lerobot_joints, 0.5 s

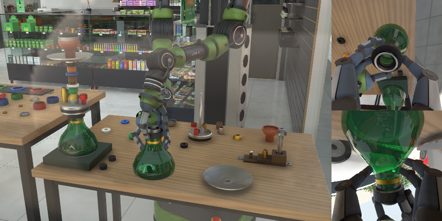R joints -34 14 38 -114 -31 20, 584 82 801, 61 64 -47, -73 69 0, 61, tips 0 -39 145, 12 45 146, -12 34 147. L joints -16 16 69 -12 -54 -159, 588 90 854, -11 1 -99, 99 2 -11, 59, tips 0 40 145, 12 -36 147, -12 -37 147. Torso joints 757. Base. Camera 1451 727 1277, -79 -54 -31, -56 83 0
{"right_j1.pos": -33.5, "right_j2.pos": 14.4, "right_j3.pos": 37.9, "right_j4.pos": -113.8, "right_j5.pos": -31.2, "right_j6.pos": 20.5, "right_grip.pos": 49, "right_thumb_x.pos": 0.0, "right_thumb_y.pos": -39.0, "right_thumb_z.pos": 144.6, "right_index_x.pos": 11.5, "right_index_y.pos": 45.0, "right_index_z.pos": 146.0, "right_middle_x.pos": -11.5, "right_middle_y.pos": 34.0, "right_middle_z.pos": 146.7, "left_j1.pos": -16.1, "left_j2.pos": 16.2, "left_j3.pos": 69.3, "left_j4.pos": -12.0, "left_j5.pos": -53.7, "left_j6.pos": -158.8, "left_grip.pos": 47, "left_thumb_x.pos": 0.0, "left_thumb_y.pos": 39.8, "left_thumb_z.pos": 145.0, "left_index_x.pos": 11.5, "left_index_y.pos": -36.2, "left_index_z.pos": 146.7, "left_middle_x.pos": -11.5, "left_middle_y.pos": -37.2, "left_middle_z.pos": 146.5, "t1.pos": 756.9, "forward.pos": 0.0, "left.pos": 0.0, "turn_left.pos": 0.0}

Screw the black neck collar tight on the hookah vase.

{"right_j1.pos": -33.2, "right_j2.pos": 14.3, "right_j3.pos": 37.9, "right_j4.pos": -115.7, "right_j5.pos": -30.2, "right_j6.pos": 21.4, "right_grip.pos": 37, "right_thumb_x.pos": 0.0, "right_thumb_y.pos": -6.9, "right_thumb_z.pos": 136.6, "right_index_x.pos": 11.5, "right_index_y.pos": 18.0, "right_index_z.pos": 141.4, "right_middle_x.pos": -11.5, "right_middle_y.pos": 6.1, "right_middle_z.pos": 138.4, "left_j1.pos": -15.5, "left_j2.pos": 15.8, "left_j3.pos": 69.9, "left_j4.pos": -5.8, "left_j5.pos": -52.3, "left_j6.pos": -169.5, "left_grip.pos": 35, "left_thumb_x.pos": 0.0, "left_thumb_y.pos": 14.8, "left_thumb_z.pos": 139.9, "left_index_x.pos": 11.5, "left_index_y.pos": -20.5, "left_index_z.pos": 143.7, "left_middle_x.pos": -11.5, "left_middle_y.pos": -18.8, "left_middle_z.pos": 143.2, "t1.pos": 756.6, "forward.pos": 0.1, "left.pos": 0.1, "turn_left.pos": 0.0}
